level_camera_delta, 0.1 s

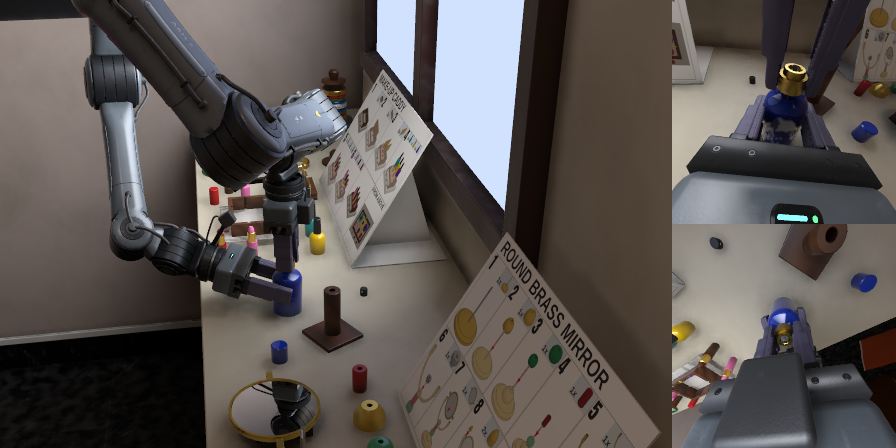R -89 697 1244, 0 100 -1, -22 -1 -98, 26. L -89 749 1244, 96 25 -15, -16 1 -99, 50. Base. Camera 799, 0 45 89, 100 1 0

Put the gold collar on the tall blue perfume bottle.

R499500502501523500474 L501499500499500500490
